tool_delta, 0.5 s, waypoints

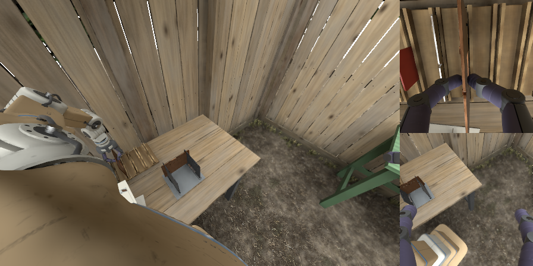R 343 157 102, -9 73 68, 100 8 5, 126, tips 0 -74 146, 0 74 147. L -483 662 427, -1 100 -1, 78 1 62, 4, tips 0 9 146, 0 -12 146. Base. Head 36 46. Camera 771, 0 72 69, 100 0 0

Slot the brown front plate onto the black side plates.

R500500500500500500500 L500500502500500500496t500480489i500528485 B500500500
